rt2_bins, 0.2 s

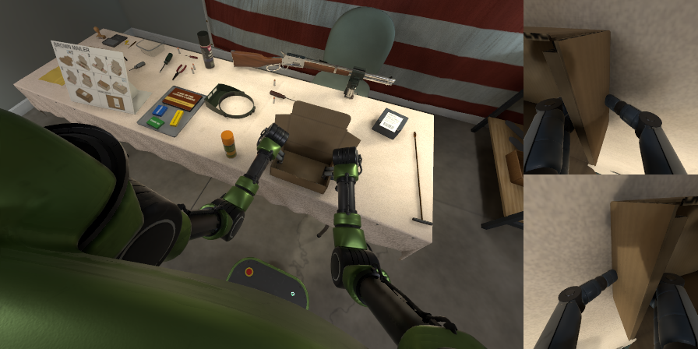R 623 -77 764, 23 28 -93, -7 96 28, 4, tips 0 2 141, 12 22 145, -12 22 145. L 616 194 765, 24 -24 -94, 5 97 -24, 4, tips 0 -1 143, 12 -22 144, -12 -21 147. Base. Head 24 60. Camera 94 27 1563, 45 20 -87, 41 -91 0

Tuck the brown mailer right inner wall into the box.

0 159 154 128 116 124 127 254 128 129 128 128 128 128 128 128 128 158 154 128 135 125 130 254 128 124 125 128 131 127 128 131 127 128 128 128 128 128
